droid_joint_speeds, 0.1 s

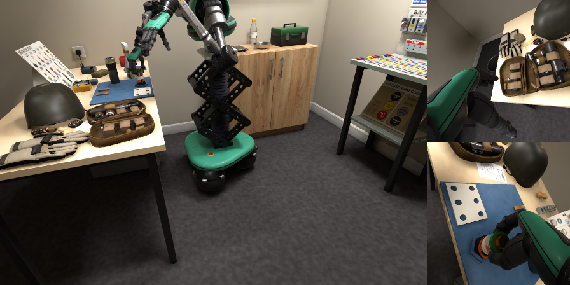R joints 100 34 -110 113 57 -50 52, 450 7 841, -5 -7 -100, 75 66 -8, 32, tips 15 21 124, 24 69 125, 6 67 125, -10 43 56, -22 42 51. L joints 3 47 49 134 45 -114 26, 345 478 1031, 0 1 -100, -85 -53 -1, 96, tips 15 12 123, 21 -106 124, 4 -106 125, -12 -107 122, -28 -104 102. Torso joints 230. Base. Camera 377 1552 1207, -19 -84 -51, -97 25 -5

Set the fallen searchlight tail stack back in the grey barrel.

[0.00, 0.00, 0.00, 0.00, 0.00, 0.00, 0.00, 0.64, -0.002, -0.033, 0.002, 0.000, 0.015, 0.000, -0.002, 0.024, 0.003, 0.000, 0.000, 0.000, 0.000, 0.000, 0.000, 0.00, 0.00, 0.00, 0.00, 0.00, 0.00, 0.00, 0.00, 0.000, 0.000, 0.000, 0.000, 0.000, 0.000, 0.000, 0.000, 0.000, 0.000, 0.000, 0.000, 0.000, 0.000, 0.000, 0.000, 0.000, 0.000, 0.00]
